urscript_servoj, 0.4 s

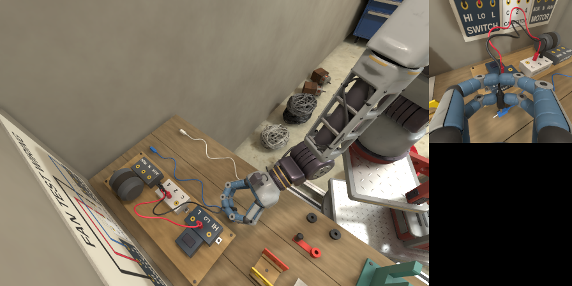R joints -41 29 137 7 -49 88, 751 374 105, 73 51 -46, 58 -82 0, 0, tips 18 -8 130, 18 5 130, -18 12 129, -18 -13 129. Torso joints 395. Base. Camera 711 554 655, 18 -57 -80, -97 -24 -5
servoj([-0.7187, 0.5119, 2.3849, 0.1223, -0.8532, 1.5339])
rq_move(255)
set_thumb([0.018, -0.008, 0.130])
set_index([0.018, 0.005, 0.130])
set_middle([-0.018, 0.012, 0.129])
set_ring([-0.018, -0.013, 0.129])
set_torso([0.395])
set_base([0.000, 0.000, 0.0000])

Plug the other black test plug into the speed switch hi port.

servoj([-0.7664, 0.6904, 2.3399, 0.1585, -1.3050, 1.5613])
set_thumb([0.018, -0.001, 0.126])
set_index([0.018, -0.007, 0.123])
set_middle([-0.018, 0.002, 0.124])
set_ring([-0.018, -0.004, 0.125])
set_base([0.000, 0.000, 0.0003])
